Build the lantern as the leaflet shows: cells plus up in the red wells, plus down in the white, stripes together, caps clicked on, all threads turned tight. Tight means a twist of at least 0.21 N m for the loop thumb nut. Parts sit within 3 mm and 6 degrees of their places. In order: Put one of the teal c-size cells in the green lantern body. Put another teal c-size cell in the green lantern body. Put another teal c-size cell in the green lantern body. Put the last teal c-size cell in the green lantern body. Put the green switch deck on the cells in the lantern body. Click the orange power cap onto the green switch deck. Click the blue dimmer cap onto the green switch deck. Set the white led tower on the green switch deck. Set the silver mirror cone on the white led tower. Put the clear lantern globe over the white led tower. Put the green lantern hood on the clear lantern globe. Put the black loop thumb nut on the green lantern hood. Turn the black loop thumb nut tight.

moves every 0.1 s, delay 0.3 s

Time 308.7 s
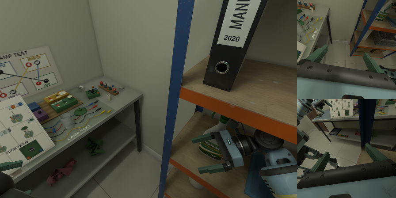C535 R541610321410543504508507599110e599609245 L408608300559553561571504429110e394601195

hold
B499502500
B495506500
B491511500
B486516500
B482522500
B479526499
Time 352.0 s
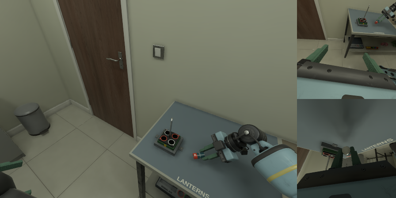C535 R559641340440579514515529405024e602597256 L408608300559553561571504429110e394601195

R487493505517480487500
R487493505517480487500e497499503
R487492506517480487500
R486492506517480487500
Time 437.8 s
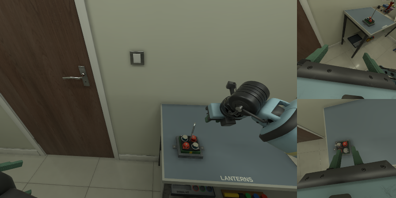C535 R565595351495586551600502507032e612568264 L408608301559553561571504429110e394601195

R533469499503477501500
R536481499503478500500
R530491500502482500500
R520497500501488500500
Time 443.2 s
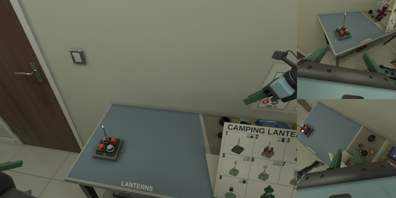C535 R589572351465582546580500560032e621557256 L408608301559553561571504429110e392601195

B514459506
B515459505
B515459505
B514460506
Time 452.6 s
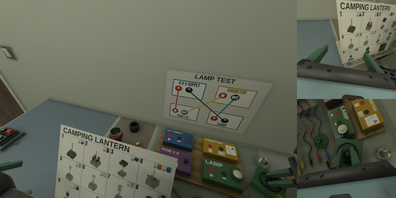C535 R606630311449582526545500589023e635579219 L408608301559553561571504429110e394601195

R454470524500516500500
R454470524500516501500
R454470524500516501500
R454470524500516500500e483495540
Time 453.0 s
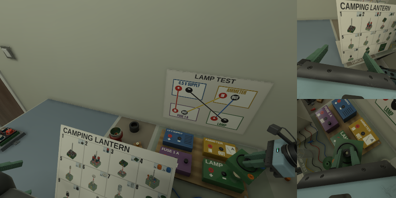C535 R586617321457582538565499576023e634578225 L408608301559553561571504429110e394601195

R454470524501516500500
R454470523501516500500
R454471523500516500500
R454474524500516500500
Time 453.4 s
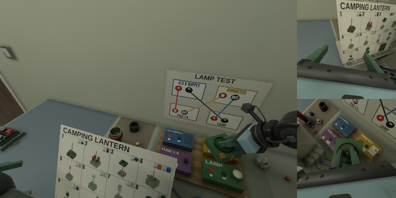C535 R565603331467582547581500558023e627577241 L408608301559553561571504429110e394601195

R453478524500516500500
R451484524500516500500
R450489524500516500500
R450495524501516500500
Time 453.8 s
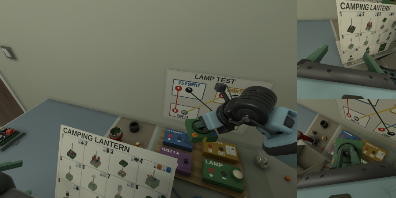C535 R545591342479582553593500537023e613574261 L408608301559553561571504429110e394601195

R453498523501515500500
R465499517501512500500
R477500511501508500500
R490500506
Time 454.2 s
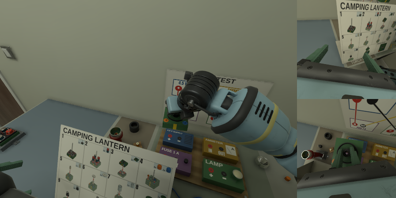C535 R523587352493582557599500513023e590569278 L408608301559553561571504429110e394601195

hold
hold
hold
hold
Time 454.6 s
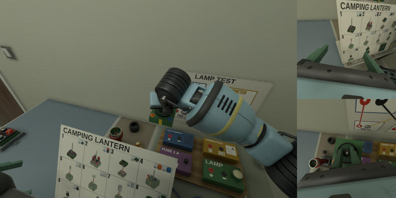C535 R514587357498581558600499503023e576566283 L408608301559553561571504429110e394601195

B500501500
B499502500
B499504500
R499500499 B499506500
B498508500
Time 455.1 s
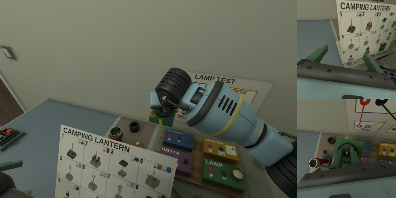C535 R514587356498581558600500504023e576566283 L408608301559553561571504429110e394601195

R499500500499500500500 B497509500
R500500500 B497511500
B497513500
B497514500
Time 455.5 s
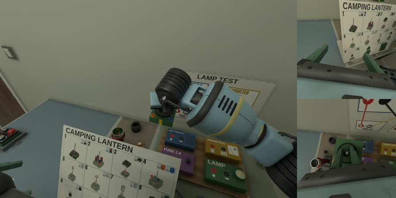C535 R514587356498582558600500504023e577566283 L408608300559553561571504429110e394601195

B496515500
B495517500
B495519500
B495521500
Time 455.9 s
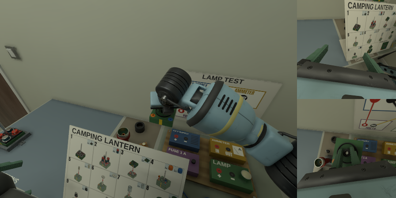C535 R514587356498582557600500504023e577566283 L408608300559553561571504429110e395601195

B495522501
B494523501
B494524500
B493526500
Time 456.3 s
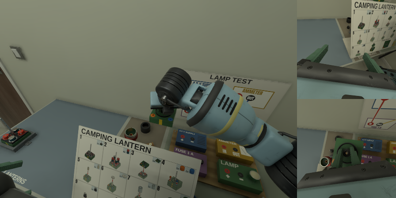C535 R514587356498582557600500504023e577566283 L408608301559553561571504429110e395601195

B493527500
B493528500
B493530500
B492531500
